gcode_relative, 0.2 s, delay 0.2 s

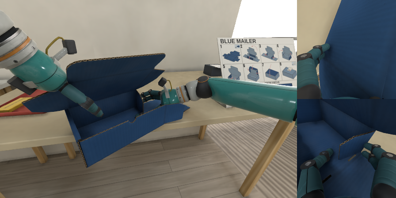R 599 -63 825, 30 86 -40, 95 -23 22, 74, tips 0 -43 146, 12 50 146, -12 47 147. L 491 88 909, 41 -35 -84, -71 -70 -5, 88, tips 0 49 146, 12 -49 146, -12 -63 145. Base. Head -11 26. Camera 198 -17 1058, 88 -17 -44, -19 -98 0

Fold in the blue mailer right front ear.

T1 G91 G1 X0.0 Y0.0 Z0.0 A0.0 B0.0 C0.0 S82.2
T1 M100 (thumb) 0.0 2.3 -0.3
T1 M100 (index) 0.0 2.7 0.1
T2 G91 G1 X0.0 Y0.0 Z0.0 A0.0 B0.0 C0.0 S64.6
T2 M100 (thumb) 0.0 -3.1 -0.1
T2 M100 (index) 0.0 3.4 0.9
T2 M100 (middle) 0.0 2.8 -0.2
M100 (base) -0.3 0.0 0.0
